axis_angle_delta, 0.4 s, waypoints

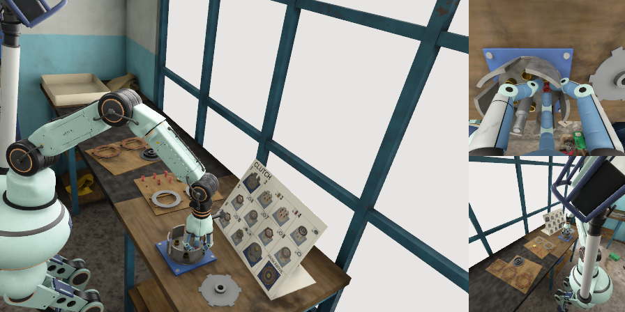R 368 -428 48, 2 2 -100, -50 -87 -2, 13, tips 0 -15 146, 12 7 146, -13 7 145. Base. Camera -160 -1184 922, 56 68 -48, 81 -57 15

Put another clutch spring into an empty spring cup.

gripper: 2.3; thumb: 0.0 -0.5 0.0; index: 0.5 0.2 0.1; middle: -0.4 0.2 0.1
base: 0.0 0.0 0.0
